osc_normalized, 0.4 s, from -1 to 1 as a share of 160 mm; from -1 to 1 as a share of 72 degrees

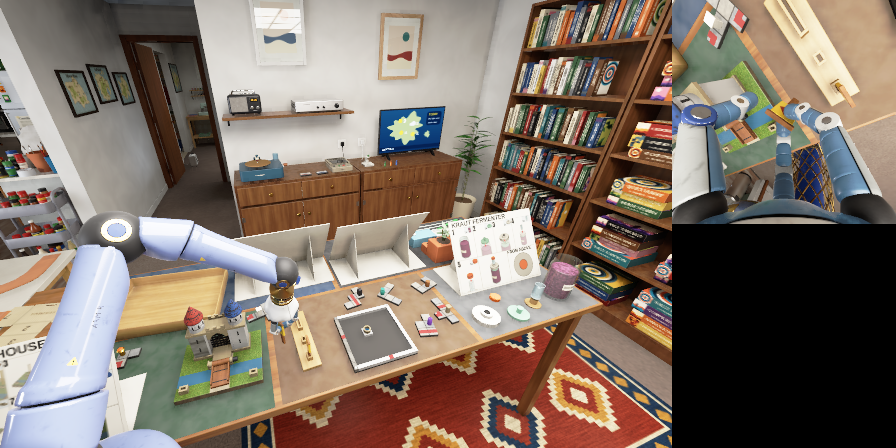R 411 -303 150, 28 9 -96, -87 -40 -29, 24, tips 0 -41 146, 8 4 147, -9 5 147. Base. Camera -207 -302 801, 85 -24 -47, -29 -96 -2

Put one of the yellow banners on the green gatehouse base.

[-0.135, 0.532, -0.002, 0.000, 0.017, 0.274, 0.87, 0.000, 0.000, 0.000, 0.000, 0.000, 0.000, 0.000, 0.000, 0.000, 0.000, 0.000, 0.000]
